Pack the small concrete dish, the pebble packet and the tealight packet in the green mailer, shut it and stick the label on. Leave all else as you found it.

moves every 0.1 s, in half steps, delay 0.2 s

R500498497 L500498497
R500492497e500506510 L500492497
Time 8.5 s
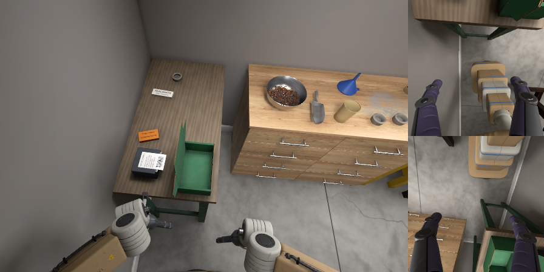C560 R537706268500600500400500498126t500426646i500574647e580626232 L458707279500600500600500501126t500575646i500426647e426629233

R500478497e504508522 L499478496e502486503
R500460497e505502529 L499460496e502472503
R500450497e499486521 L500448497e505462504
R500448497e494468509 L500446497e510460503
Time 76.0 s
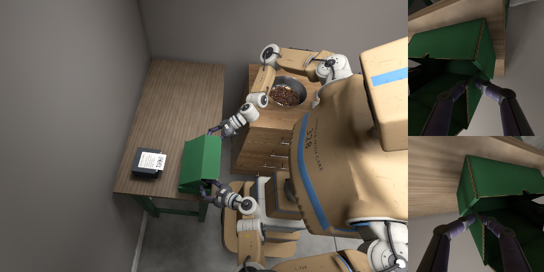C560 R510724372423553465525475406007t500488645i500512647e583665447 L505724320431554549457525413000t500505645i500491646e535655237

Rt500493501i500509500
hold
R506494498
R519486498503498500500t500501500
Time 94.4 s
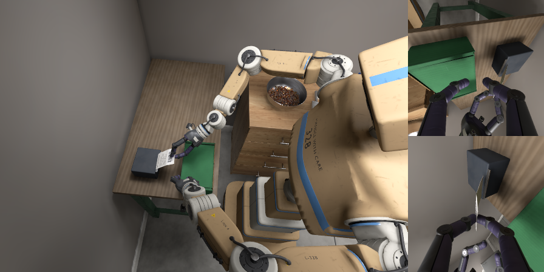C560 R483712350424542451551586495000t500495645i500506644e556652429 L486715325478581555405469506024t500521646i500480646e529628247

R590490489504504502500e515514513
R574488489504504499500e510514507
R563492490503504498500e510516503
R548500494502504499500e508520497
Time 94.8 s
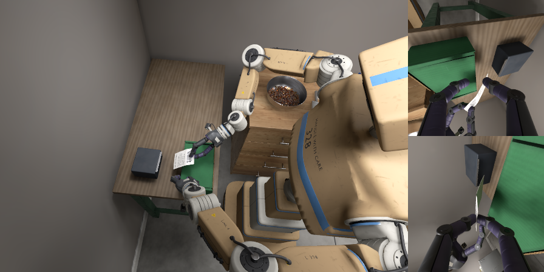C560 R501710348422542453549587497000t500495645i500506644e560655433 L486715325478581555405469506024t500521646i500480646e529628247

R536510495
R522514496500502500500
hold
hold
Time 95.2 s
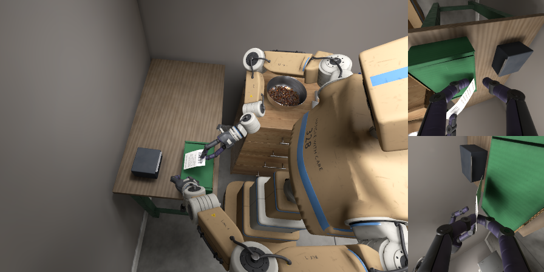C560 R508711348422543455550587496000t500495645i500506644e562659432 L486715325478581555405469506024t500521646i500480646e529628247

hold
hold
hold
hold
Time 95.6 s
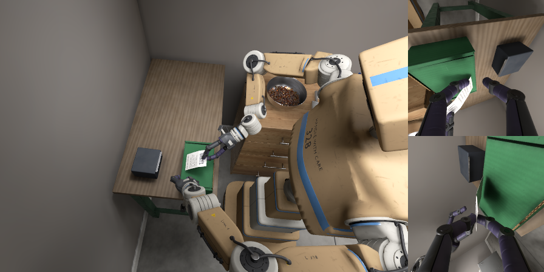C560 R508712347422543455550587496000t500495645i500506644e562660432 L486715325478581555405469506024t500521646i500480646e529628247

R505498496
hold
Rt500521487
hold
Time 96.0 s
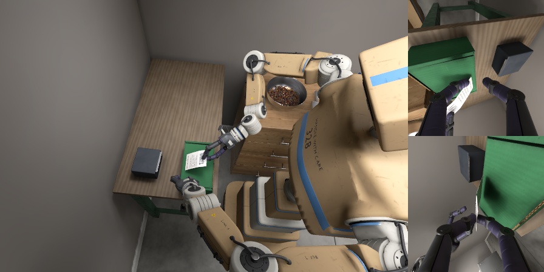C560 R508712347422543455550587496000t500495645i500506644e562660432 L486715325478581555405469506024t500521646i500480646e529628247

hold
R506508498502500499500 L505498514
R509520498500500497500 L506498531
R512528499500500493500 L506500544
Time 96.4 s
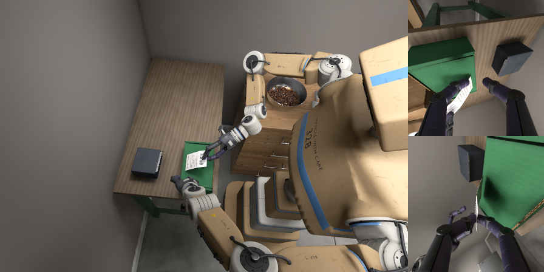C560 R509713347422543455550587497000t500495645i500506644e562660432 L486715326478581555405469506024t500521646i500480646e529628248

R512530499498500491500 L506500554
R512528499499500488500 L508502560
R514528499500500487500 L508508560
R512524499500500487500 L507514552
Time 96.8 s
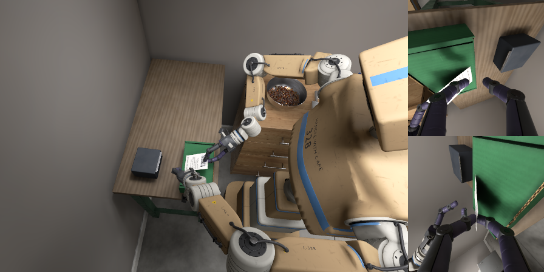C560 R510719347424548455555583496000t500495645i500506644e562662431 L487716337478581555405470507024t500521646i500480646e529630258

R510520497499500488500 L506522541
R506508498 L504530525
L503534510
R503498498 L504532502
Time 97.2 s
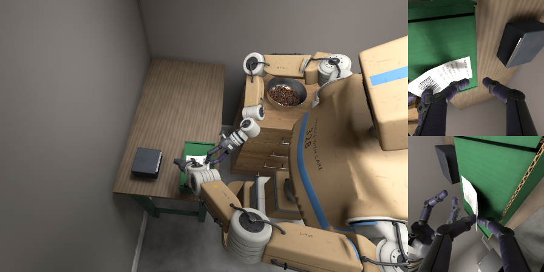C560 R512724347428553455561579495000t500495645i500506644e562662431 L487722347478581555405470507024t500521646i500480646e531636267

L504526499
L503520498
L502516496
Li500498502
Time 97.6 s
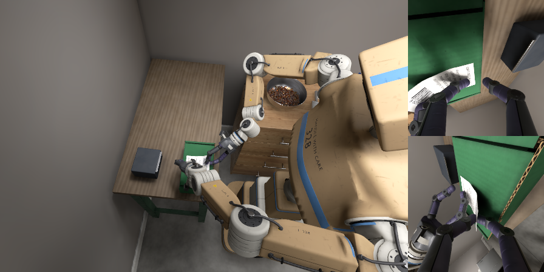C560 R512724347428553455561579495000t500495645i500506644e562662431 L488726347478580555405470507022t500521646i500482645e532641269

Li500496503
Rt500522487i500475485 Li500495504
Li500494505
Rt500517491i500480490 Li500493505
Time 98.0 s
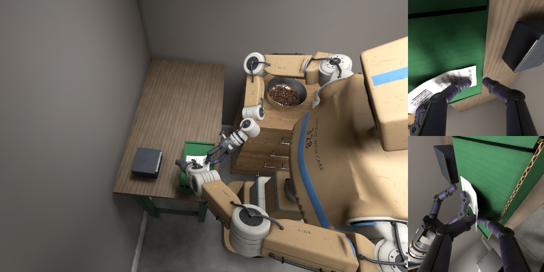C560 R512724347428553455561579495000t500495645i500506644e562662431 L488727348478580556405470507020t500521646i500484644e532641269

Rt500506497i500493497 Li500492505
Rt500499500i500501500 Li500490505
Rt500497500i500503500
Rt500495500i500505500 Li500489505
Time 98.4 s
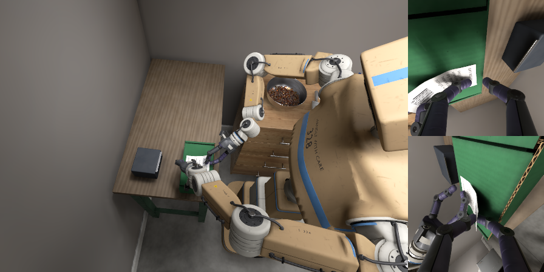C560 R512724347428553455561579495000t500493645i500507645e562662431 L488727347478580555405470507020t500521646i500484645e532641269

Rt500492500i500508501 Li500488505
Ri500509501 Li500487505
Ri500509502 Li500486505
Ri500507501 L499512496i500486505
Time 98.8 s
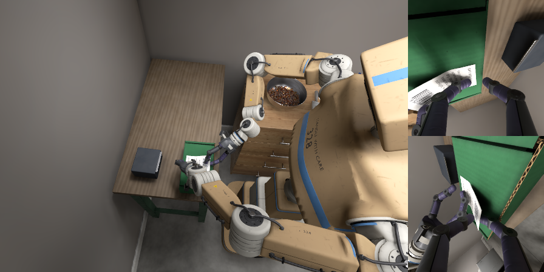C560 R512724347428553455561579495010t500486645i500513646e562662431 L488726347478580556405470507020t500521646i500484645e532641269

Rt500499501i500505501 Li500485505
R506498498 Li500485505
R508498497 Li500484505
R510498497i500503501 Li500484505
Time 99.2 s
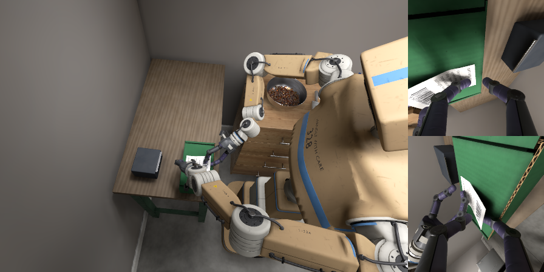C560 R512724347428553455561579495016t500484646i500517646e562662431 L488726347478580556405470507021t500521646i500483646e532641269

R513498498 Li500483505
R515498496
R518498497i500502500 Li500483505
R522498496i500502500 Li500483505
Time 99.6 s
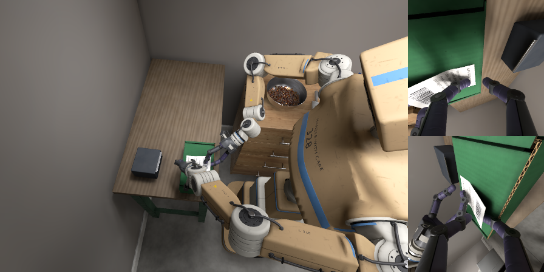C560 R513724347428553455561579495017t500484646i500518647e563662431 L487726347478580556405470506022t500521646i500482646e532641269

R526498495i500501500e514516505 Li500483505
R533496497i500501499e518516511
R536486511500496497500i500501499e519498525 Li500484505
R535478526499490496500i500501498e521474541 Li500485505
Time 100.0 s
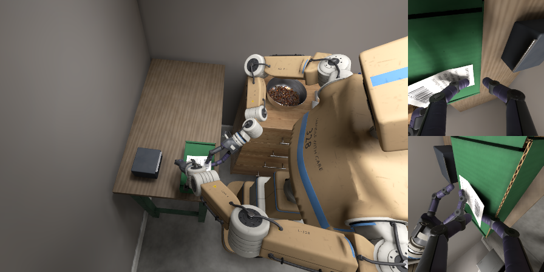C560 R517724347428553455561579496016t500484646i500517648e565665432 L488726348479580556405470506025t500521646i500478646e532641269

R514470552500488497500i500498499e524442562
R504466568499486496500e539430574 Li500485505
R499462574501484494500i500498500e551428574
R496462574501484494500
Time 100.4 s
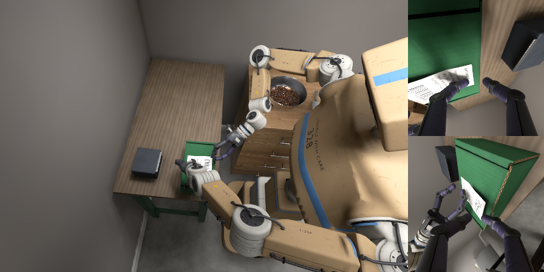C560 R520719356433554450563578500016t500484646i500517646e571656443 L488726348479580556405470506025t500521646i500479646e532641269

R494466568501486494500 Li500486505
R492472559501488494500
R491476547501490494500
R492480536500492497500
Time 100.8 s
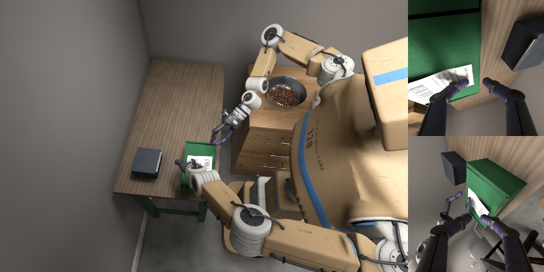C560 R519712370440557444565576507015t500484646i500516646e581643454 L488726347479580556405470507025t500521646i500479647e532641269

R496486521
R499494506500498500500 Li500486504
hold
R500498497 Li500487504
